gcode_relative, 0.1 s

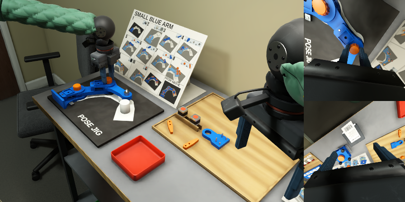R 526 -330 299, 0 0 -100, 32 95 0, 110. L 697 394 84, 0 0 -100, 99 14 0, 29. Base. Camera 160 -435 663, 56 59 -58, 73 -68 1

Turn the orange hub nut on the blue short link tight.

T2 G91 G1 X0.0 Y0.0 Z0.0 A-0.1 B0.0 C-12.1 S0.3
